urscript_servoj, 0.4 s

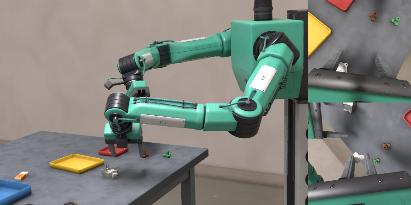R joints 85 -10 -87 62 -78 63 -129, 572 300 994, -12 53 -84, 26 -80 -54, 24. L joints 51 52 -39 71 96 -99 -89, 629 416 913, -11 -55 -83, -98 20 -1, 80. Torso joints 634. Camera 657 1970 1381, -8 -98 -19, -100 9 -5
servoj([1.4884, -0.1782, -1.5106, 1.0851, -1.3660, 1.1025, -2.2571]) # right
rq_move(199) # right
servoj([0.8846, 0.8994, -0.6760, 1.2479, 1.6794, -1.7344, -1.5562]) # left
rq_move(70) # left
set_torso([0.634])

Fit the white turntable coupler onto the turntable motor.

servoj([1.4876, -0.1781, -1.5102, 1.0839, -1.3655, 1.1022, -2.2589]) # right
rq_move(255) # right
servoj([0.9859, 0.8214, -0.7027, 1.0273, 1.6214, -1.7773, -1.6661]) # left
